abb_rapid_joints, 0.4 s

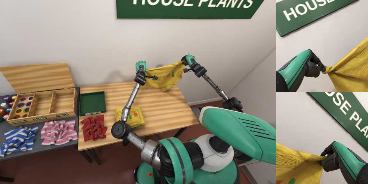R joints 79 41 -52 95 17 -59 52, 717 -197 362, 70 -3 -72, 72 -3 70, 0, tips 12 41 122, 17 54 124, 7 45 63, -10 43 56, -22 41 51. L joints 73 41 -47 91 39 -38 35, 719 141 332, 63 -31 -71, -71 14 -69, 0, tips 9 -56 116, 21 -31 114, 6 -46 62, -10 -43 56, -22 -42 51. Torso joints 233. Base. Camera -17 449 971, 60 -24 -76, -25 -96 10
T_ROB_R: MoveAbsJ [79.2,41.2,-51.9,95.0,16.5,-58.7,52.2], vmax, fine, tool0;
T_ROB_R: g_MoveTo 0.0;
T_ROB_R: Set_thumb [12.1,41.0,122.4];
T_ROB_R: Set_index [17.2,54.1,124.3];
T_ROB_R: Set_middle [6.9,45.3,62.7];
T_ROB_R: Set_ring [-10.1,43.3,55.8];
T_ROB_R: Set_little [-21.7,41.3,51.3];
T_ROB_L: MoveAbsJ [72.7,40.6,-46.8,90.5,39.0,-38.2,35.3], vmax, fine, tool0;
T_ROB_L: g_MoveTo 0.0;
T_ROB_L: Set_thumb [8.8,-56.1,116.4];
T_ROB_L: Set_index [20.7,-31.0,114.3];
T_ROB_L: Set_middle [6.4,-45.7,62.3];
T_ROB_L: Set_ring [-10.0,-43.2,55.8];
T_ROB_L: Set_little [-21.8,-41.7,50.9];
Set_torso [232.6];
Set_base [0.0,0.0,0.0];

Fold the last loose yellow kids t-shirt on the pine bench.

T_ROB_R: MoveAbsJ [75.4,46.4,-52.6,103.9,17.1,-62.4,55.8], vmax, fine, tool0;
T_ROB_R: Set_thumb [18.8,68.9,108.4];
T_ROB_R: Set_index [22.0,26.3,108.7];
T_ROB_R: Set_middle [6.9,45.4,62.7];
T_ROB_R: Set_ring [-10.4,43.2,55.8];
T_ROB_R: Set_little [-21.3,41.3,51.4];
T_ROB_L: MoveAbsJ [67.8,45.4,-46.9,100.0,34.5,-41.2,41.6], vmax, fine, tool0;
T_ROB_L: Set_thumb [17.7,-69.2,110.3];
T_ROB_L: Set_index [21.9,-26.3,110.8];
T_ROB_L: Set_middle [6.4,-44.8,63.4];
T_ROB_L: Set_ring [-10.1,-43.5,55.7];
T_ROB_L: Set_little [-21.4,-41.7,50.9];
Set_base [0.0,-0.1,0.0];
